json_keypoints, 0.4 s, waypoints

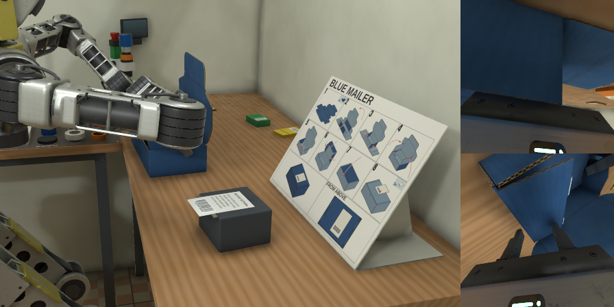R 446 -47 82, 60 29 -75, 14 88 45, 57. L 479 164 25, 61 -9 -79, 15 99 0, 2. Base. Camera -49 -1215 527, 44 82 -35, 88 -47 2
{"right": {"points": [374.4, -81.6, 172.1, 440.9, -81.1, 65.0, 451.6, -13.1, 99.8]}, "left": {"points": [405.9, 174.4, 120.0, 480.7, 174.6, 25.5, 477.4, 152.4, 25.5]}, "base": [0.0, 0.0, 0.000]}

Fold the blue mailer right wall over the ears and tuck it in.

{"right": {"points": [378.9, -54.0, 157.4, 442.3, -73.5, 52.5, 452.0, -12.5, 66.1]}, "left": {"points": [405.9, 174.3, 116.3, 480.4, 172.8, 21.7, 477.3, 153.0, 21.7]}}
